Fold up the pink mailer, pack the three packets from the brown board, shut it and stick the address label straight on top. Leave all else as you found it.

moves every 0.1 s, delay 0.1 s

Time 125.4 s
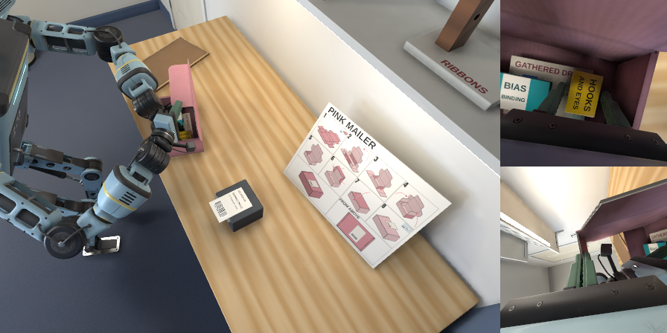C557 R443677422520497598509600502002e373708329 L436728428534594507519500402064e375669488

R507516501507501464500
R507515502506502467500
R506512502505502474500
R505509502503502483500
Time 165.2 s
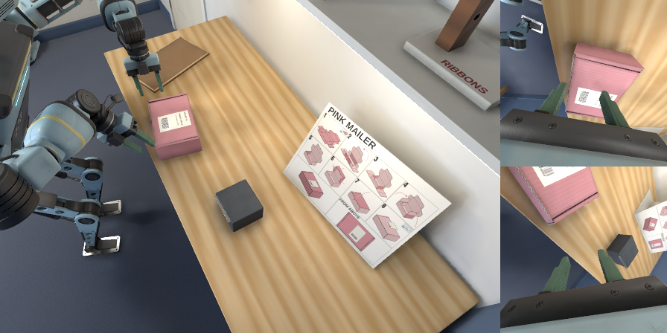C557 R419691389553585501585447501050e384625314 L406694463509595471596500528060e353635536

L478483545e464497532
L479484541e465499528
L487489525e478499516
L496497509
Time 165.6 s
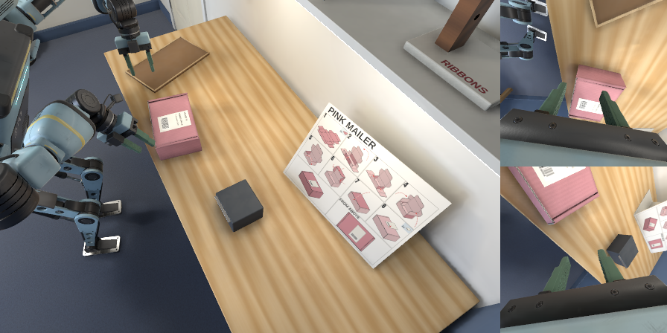C557 R419691389553585501585447501050e384625314 L400689477509595471596500528060e340634547

hold
hold
L500500500
hold
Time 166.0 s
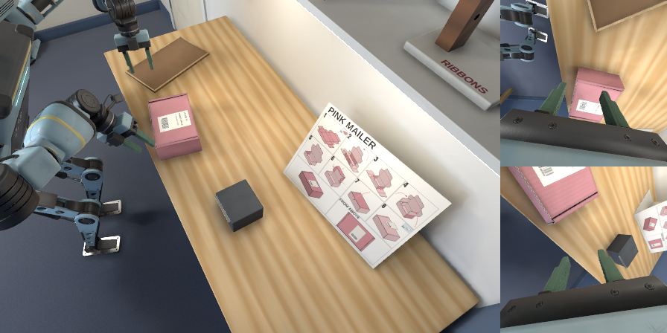C557 R419691389553585501585447501050e384625314 L400689477508595471596500528060e340634547

hold
hold
hold
hold
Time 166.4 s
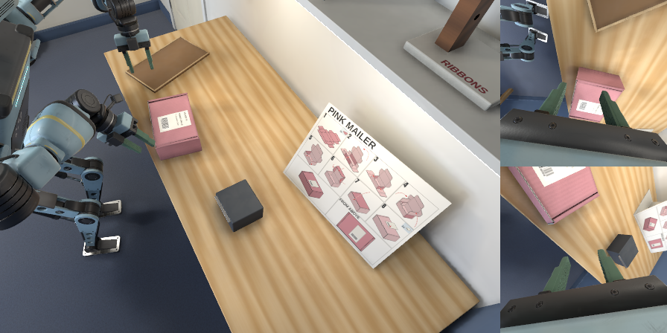C557 R419691389553585501585447501050e384625314 L400689477508595471596500528060e340634547

hold
hold
hold
hold
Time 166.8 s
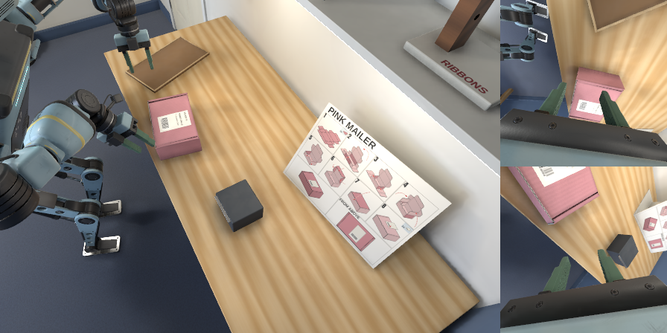C557 R419691389553585501585447501050e384625314 L400689477508595471596500528060e340634547

done
